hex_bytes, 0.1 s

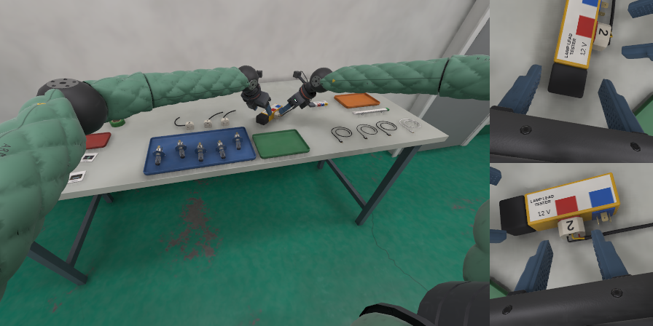R 183 442 848, -51 77 39, 62 0 79, 47. L 77 434 824, 35 82 45, 79 0 -62, 68. Camera 502, 0 68 74, 100 0 0

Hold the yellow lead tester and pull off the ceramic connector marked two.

8047FC80080080080093780080080080080080061D
